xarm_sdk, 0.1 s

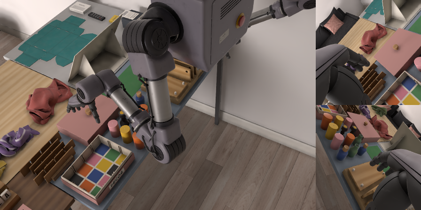R 179 -346 270, 0 0 -100, 79 62 0, 96, tips 15 -25 117, 27 118 117, 5 119 118, -17 118 114, -42 113 95. L 333 300 393, -6 7 -100, -99 13 7, 96, tips 15 12 123, 26 -105 124, 5 -106 125, -16 -106 122, -40 -102 103. Base. Camera -484 741 1377, 47 -47 -75, -78 -62 -9
right.set_servo_cartesian([178.7, -346.0, 269.5, 180.0, 0.1, 128.2])
right.set_gripper_position(850)
right.move_thumb(15.1, -25.1, 117.1)
right.move_index(27.3, 117.8, 117.0)
right.move_middle(5.0, 119.1, 117.8)
right.move_ring(-17.4, 118.4, 114.1)
right.move_little(-42.2, 113.2, 94.8)
left.set_servo_cartesian([333.1, 300.3, 393.1, 176.1, 3.4, -97.6])
left.set_gripper_position(850)
left.move_thumb(15.0, 12.0, 123.1)
left.move_index(25.9, -105.4, 124.4)
left.move_middle(5.0, -106.2, 125.3)
left.move_ring(-16.1, -106.3, 121.7)
left.move_little(-39.7, -102.0, 103.2)
base.move(0.0, 0.0, 0.0)

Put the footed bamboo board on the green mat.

right.set_servo_cartesian([178.8, -345.7, 269.6, 179.8, 0.1, 128.2])
right.move_thumb(15.2, -25.3, 117.0)
right.move_index(27.0, 117.7, 116.7)
right.move_middle(5.0, 119.2, 117.7)
right.move_ring(-17.0, 118.4, 114.1)
right.move_little(-41.9, 113.2, 94.8)
left.set_servo_cartesian([333.3, 300.8, 393.0, 176.0, 3.6, -97.6])
left.move_thumb(15.0, 11.9, 123.1)
base.move(-8.6, -27.2, 7.5)
